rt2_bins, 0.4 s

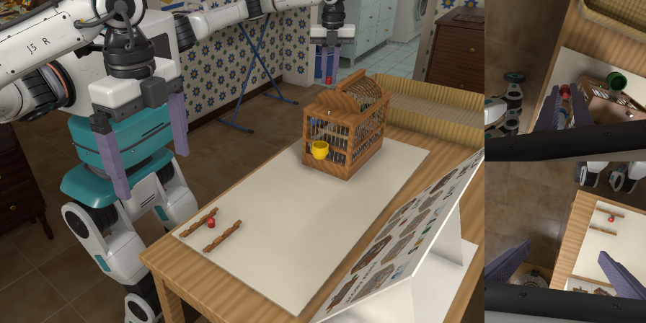R 420 -259 319, 0 0 -100, 0 100 0, 128. L 417 516 195, 0 0 -100, 93 36 0, 20. Base. Camera 838 -611 670, -47 69 -55, 84 54 -5

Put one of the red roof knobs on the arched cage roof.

0 128 128 128 128 128 128 0 147 83 191 128 127 125 254 128 128 128
